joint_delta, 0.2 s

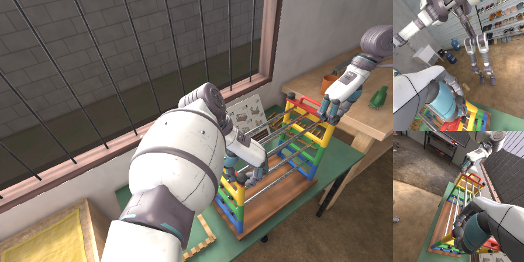R joints 102 59 -85 107 107 -67 -32, 623 -208 412, -3 -9 -100, 23 97 -10, 23, tips 15 34 152, 34 77 154, 9 79 154. L joints 114 49 -102 94 129 -86 -94, 623 213 414, 7 5 -100, 71 70 9, 22, tips 27 -35 153, 34 -78 155, 9 -78 153. Torso joints 542. Base. Camera 365 445 918, 68 -31 -67, -51 -85 -13

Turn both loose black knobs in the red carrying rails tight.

R527530471561381563756499t503500500i500501500m500499499 L500459500476485398341500t497501500i500499500m500500500 T499 B500500500
